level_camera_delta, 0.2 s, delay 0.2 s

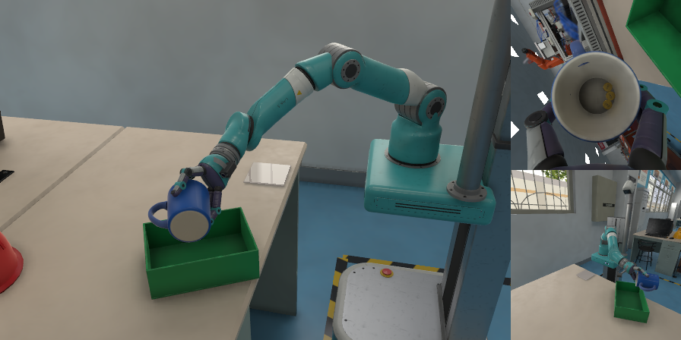R -139 484 720, -44 27 -86, 42 91 7, 69, tips 0 -42 122, 10 41 123, -10 42 123. Camera 1429, -2 49 87, 100 3 0

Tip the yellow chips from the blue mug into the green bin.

R498499506475506477485t500533493i500473496m500472496
